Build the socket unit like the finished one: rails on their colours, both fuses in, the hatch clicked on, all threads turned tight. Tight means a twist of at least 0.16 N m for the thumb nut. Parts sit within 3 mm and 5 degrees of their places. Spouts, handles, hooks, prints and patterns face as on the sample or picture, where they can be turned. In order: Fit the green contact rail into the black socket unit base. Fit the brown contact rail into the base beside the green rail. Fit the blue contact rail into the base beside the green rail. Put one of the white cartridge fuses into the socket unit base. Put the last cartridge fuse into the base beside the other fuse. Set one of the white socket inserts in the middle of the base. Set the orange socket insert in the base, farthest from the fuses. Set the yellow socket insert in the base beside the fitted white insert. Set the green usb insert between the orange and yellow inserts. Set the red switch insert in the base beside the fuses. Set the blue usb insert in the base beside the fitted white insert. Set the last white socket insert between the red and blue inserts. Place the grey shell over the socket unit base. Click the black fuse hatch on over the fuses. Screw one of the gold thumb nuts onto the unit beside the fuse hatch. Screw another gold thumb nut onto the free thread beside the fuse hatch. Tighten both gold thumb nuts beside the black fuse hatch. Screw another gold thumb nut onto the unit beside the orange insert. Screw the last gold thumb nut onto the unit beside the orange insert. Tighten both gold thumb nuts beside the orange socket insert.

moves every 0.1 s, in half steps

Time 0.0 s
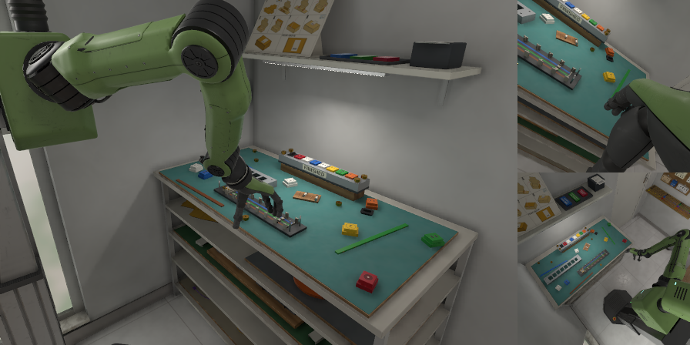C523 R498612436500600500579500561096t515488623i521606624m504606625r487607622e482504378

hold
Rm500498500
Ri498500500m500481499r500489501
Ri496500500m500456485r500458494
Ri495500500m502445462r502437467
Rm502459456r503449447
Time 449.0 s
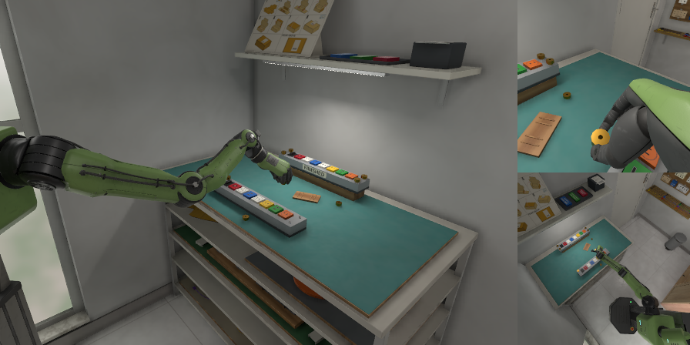C523 R521628532522589539589498455010t515530624i515563625m506545563r490542556e448605464

R502500502 B469497547
B476498535
R502500502 B483498523
R502500500 B492499510
R502500500
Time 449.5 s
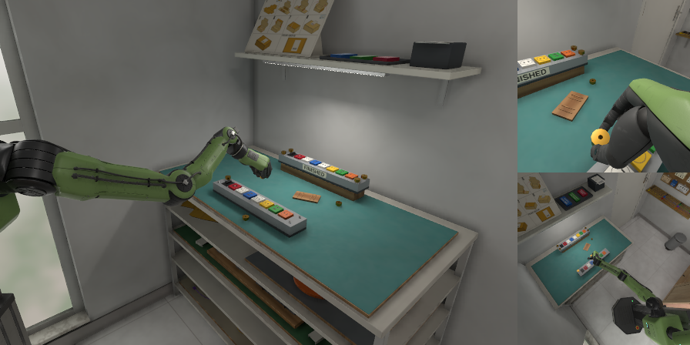C523 R506628542517589542594498466010t515530624i515563625m506545563r490542556e441605466

R502502502
hold
hold
R481494510498494500500
R462490523496488501500
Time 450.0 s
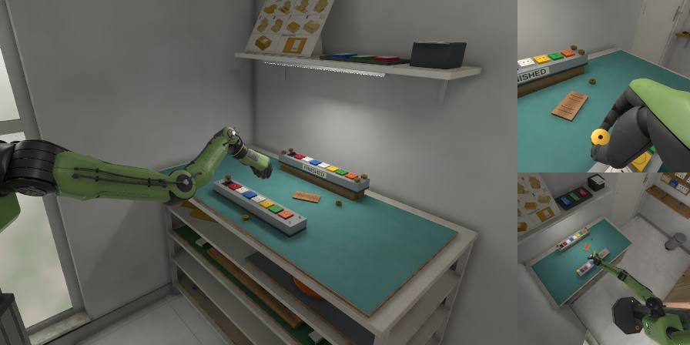C523 R505628542517590541594498467010t515530624i515563625m506545563r490542556e441605466

R447496534492480503500
R440504539489474504500
R435508542489472504500
R429510547491470504500
R426514550494472503500
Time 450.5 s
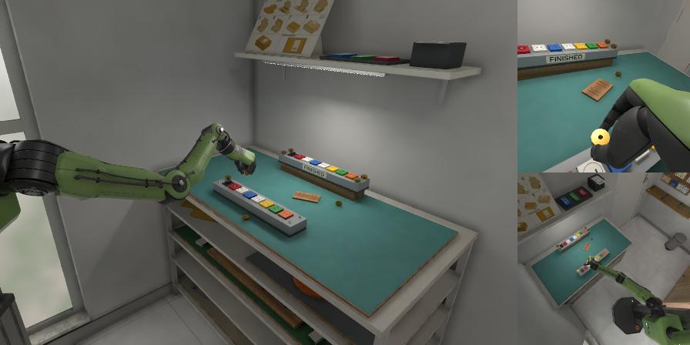C523 R488630553505593536600499490010t515530624i515563625m506545563r490542556e434608472

R424518551500476502500
R422520549507480503500
R423524547513484502500
R427528546515486503500
R433530543517488505500
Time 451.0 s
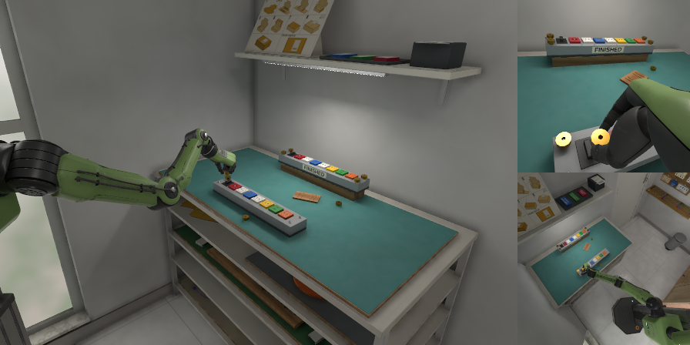C523 R467636566496591542600500509010t515530624i515563625m506545563r490542556e426615475

R449532532513490504500
R467528518507494503500
R483518509
R494506503500498502500
hold
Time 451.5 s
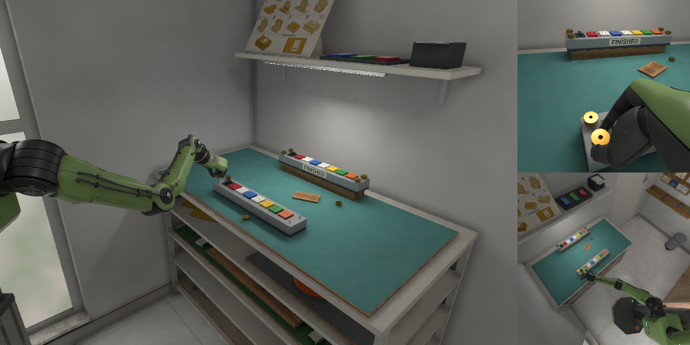C523 R459642571492588547599502514010t515530624i515563625m506545563r490542556e422619475

R498498502
hold
hold
R500500500496502503500
R500502502494502503500
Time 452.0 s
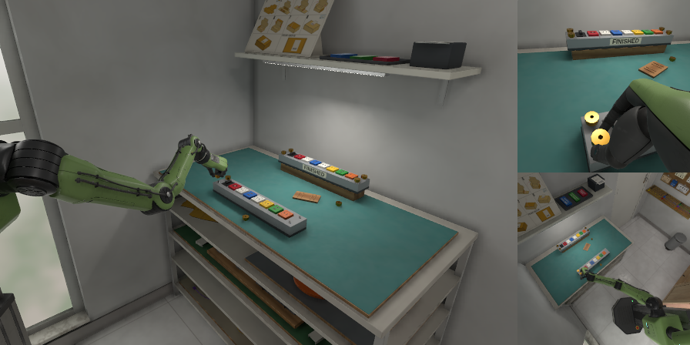C523 R459641571491588546599503513010t515530624i515563625m506545563r490542556e422619476

R500506502
R500510500
R502510498500500500500
R500510500
R502512500
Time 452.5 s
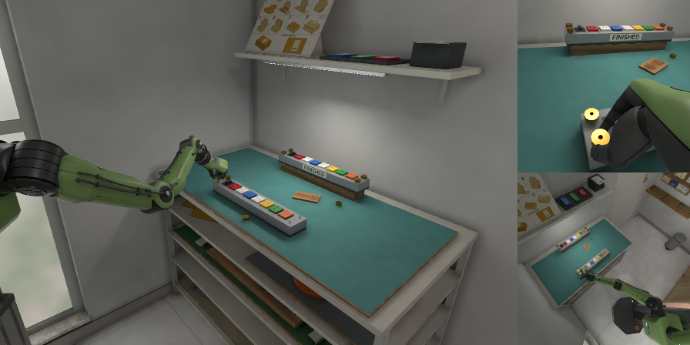C523 R459644572490589545599504513010t515530624i515563625m506545563r490542556e421618476

R500512498
R500510498500498498500
R500510500
hold
hold
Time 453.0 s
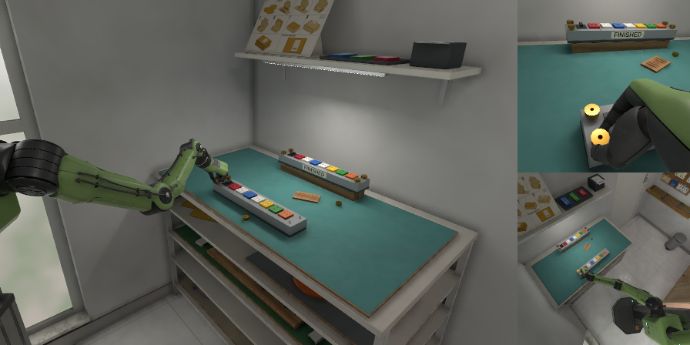C523 R459647572490589545599504514009t515530624i515563625m506545563r490542556e421619475

hold
R502500502492500503500t500508498i501493498
R503498504485500507500t500501500i500499500
R503496504481500508500t500499500i500502500
R500494502481496508500t500498500i500503500
